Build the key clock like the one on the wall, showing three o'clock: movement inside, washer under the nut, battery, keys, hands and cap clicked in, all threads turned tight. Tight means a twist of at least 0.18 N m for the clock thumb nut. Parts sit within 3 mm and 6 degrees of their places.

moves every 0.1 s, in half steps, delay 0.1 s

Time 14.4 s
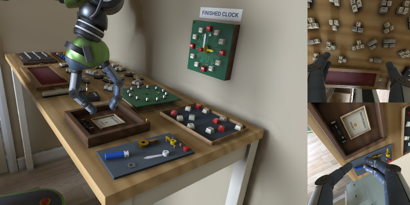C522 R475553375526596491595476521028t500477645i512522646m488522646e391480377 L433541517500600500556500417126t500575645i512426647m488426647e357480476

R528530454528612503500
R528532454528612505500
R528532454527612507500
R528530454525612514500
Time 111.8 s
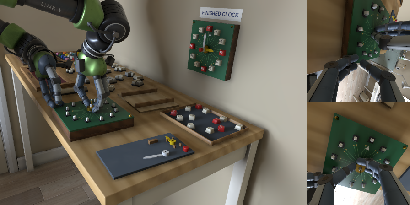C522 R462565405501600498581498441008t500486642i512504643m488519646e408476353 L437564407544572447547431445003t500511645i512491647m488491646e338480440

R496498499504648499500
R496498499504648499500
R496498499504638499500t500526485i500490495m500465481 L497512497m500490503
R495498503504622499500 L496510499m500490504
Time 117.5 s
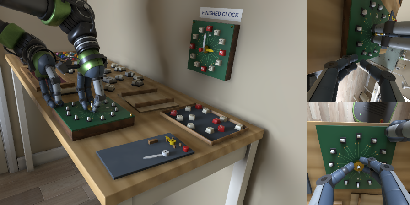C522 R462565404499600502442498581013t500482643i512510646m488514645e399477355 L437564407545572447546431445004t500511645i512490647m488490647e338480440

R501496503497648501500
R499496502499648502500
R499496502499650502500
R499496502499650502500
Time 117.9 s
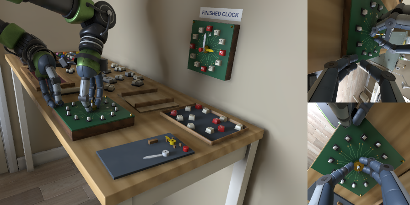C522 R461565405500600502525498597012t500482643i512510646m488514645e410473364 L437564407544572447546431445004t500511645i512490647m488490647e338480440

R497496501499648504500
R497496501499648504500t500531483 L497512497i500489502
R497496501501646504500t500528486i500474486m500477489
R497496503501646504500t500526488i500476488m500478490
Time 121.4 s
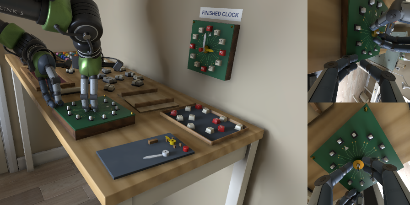C522 R462564405500600500520500402022t500477644i512516647m488518646e396479345 L437564407545572447546431445004t500511645i512490647m488490647e338480440

R496500499500354500500t500504500i500497499
R499500497498352499500i500495498 L497510497
R499500497498352499500
R497500495498352499500i500493498
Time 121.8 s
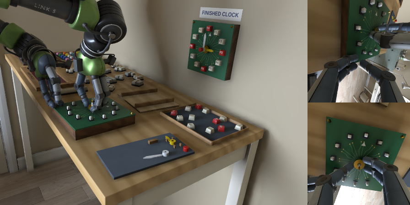C522 R461564406501600502587500451020t500480644i512518647m488518646e409475353 L437564407545572447546431445004t500511645i512490647m488490647e338480440

R497498495498354499500
R497498495498354499500
R497498495496354499500i500494498
R499500496496354499500i500493498
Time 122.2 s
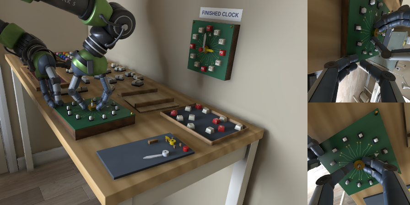C522 R462564405501600502593499536020t500481644i512516646m488518646e416471363 L437564407545572447546431445004t500511645i512490647m488490647e338480440

R499500496498354499500
R501500496499354497500
R501500496499354497500i500492498
R501500496499354497500
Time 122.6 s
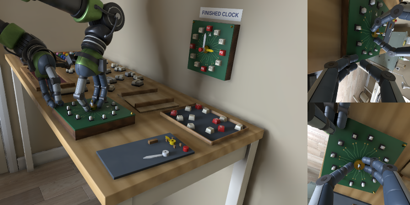C522 R462564405500600502534499594019t500481644i512516646m488518646e412471366 L437564407545572447546431445004t500511645i512490647m488490647e338480440

R503500497499352497500t500502499i500492497 L499512497
R503500497501352496500 Li500490503
R503500499501352496500
R503500499501354496500
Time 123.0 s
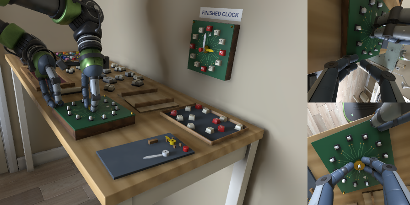C522 R462564405499600501450499587018t500481644i512514646m488518646e402476359 L437564407545572447546431445003t500511645i512491647m488491647e338480440

R504498501501354496500
R504498501503358497500
R503498503503368497500 Lm500492503
R501498504503380497500 Li500489504
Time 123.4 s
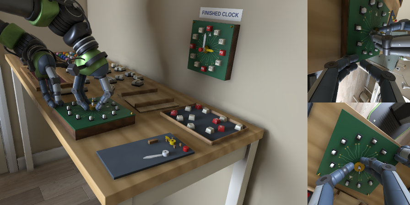C522 R462565405499600500402499518017t500481644i512511645m488519646e392479347 L437564407545572447546431445003t500511645i512491647m488491647e338480440

R503498505503416497500i500498500
R503498503503454497500
Rt500503499i500499500 Li500489503
Ri500499499 L497510497m500492502
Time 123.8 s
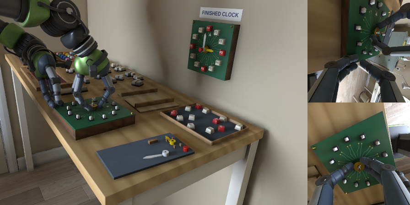C522 R463564405500600500407500464018t500480644i512512645m488519646e388480342 L437564407545572447546431445003t500511645i512491647m488491647e338480440

R499500502
hold
Rt500500501i500498500 L499512497
R497500501499512502500t500513496i500488496m500488496 Lm500492502
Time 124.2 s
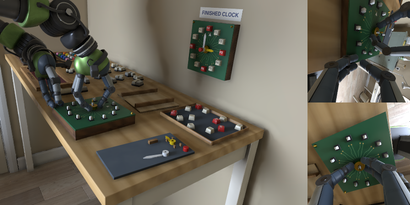C522 R463564405501600501408501462018t500481643i512513645m488519646e388480341 L437564407545572447546431445004t500511645i512490647m488490647e338480440

R499502504499526502500t500525488i500479490m500477491
R499502504499558504500t500531481i500474486m500473487 L497510497
R499502504499588502500t500530482i500476487m500474488
R498500506499616502500t500529483i500479489m500472487
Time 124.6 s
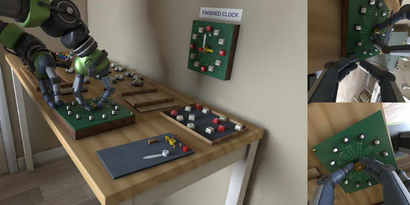C522 R463565405500600500403500474011t500484642i512508644m488517645e389480343 L437564407545572447546431445004t500511645i512490647m488490647e338480440

R498500506500634500500t500527485i500483491m500470486 L499512497
R497502508500644500500t500523489i500482490m500471487 Li500489502
R500504506498648499500t500523488m500471486 L496512499
R502504507498648499500
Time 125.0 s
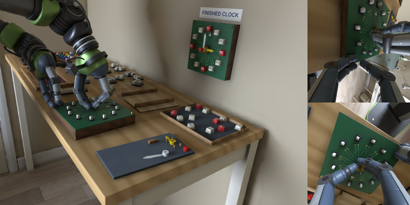C522 R462564404499600501410499544004t500489639i512504643m488518646e395479350 L437564407545572447546431444004t500511645i512490647m488490647e339480440

R503504505498648499500
R504504506498650499500 L499512497
R505504504500650500500 Li500489503
R506504502498650499500
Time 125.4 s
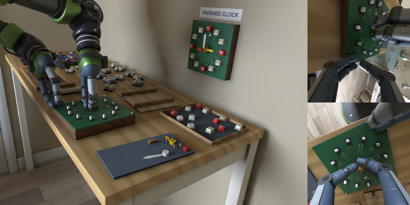C522 R461564405499600501475499597004t500490639i512504643m488518646e405474362 L437564407545572447546431445004t500511645i512490646m488490646e339480440

R506504502498650499500 L499514497
R506504500497650501500 Lm500493503
R505504497499648502500t500523487i500491495m500469485 Li500489504
R505504497499648502500
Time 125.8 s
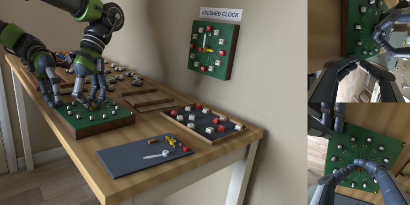C522 R461564406500600501558499581001t500490639i512497640m488519646e415470367 L437564407545572447546431445003t500511645i512491646m488490646e339480440

R504504495497648501500
R502504494497650501500t500524487i500489493 Lm500491503
R500504494497650501500 Li500487504
R500504494499650502500
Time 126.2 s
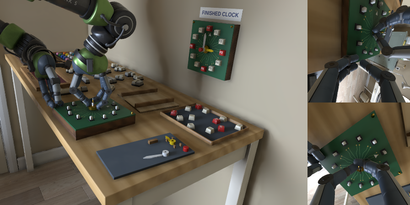C522 R461564407500600501600500509001t500490639i512497640m488519646e417471362 L437564407545572447546431445003t500511645i512492646m488491647e338480440

R500504494499650502500
R498504493499648502500 Li500486504m500490503
R496504492499648504500
R496504494499648504500
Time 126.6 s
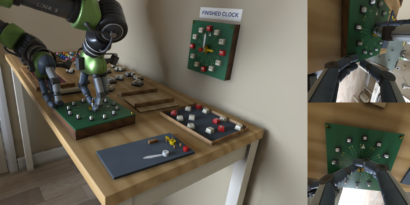C522 R462564407501600500571500429000t500491640i512496639m488520647e407476352 L437564407545572447546431445003t500511645i512491647m488491647e338480440

R494504494499650504500i500489494m500467484 L499510497
R493504496499642502500
R491504497502628501500 Lm500490503
R491504497502614501500 Li500486503
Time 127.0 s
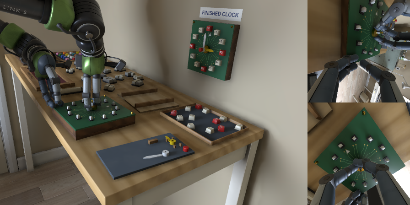C522 R463564406500600499492499400000t500491640i512496640m488520647e394480344 L437564407544572447546431445003t500511645i512491647m488490647e338480440

R490504499501588503500
R491504501501552503500
hold
R491504503499508502500
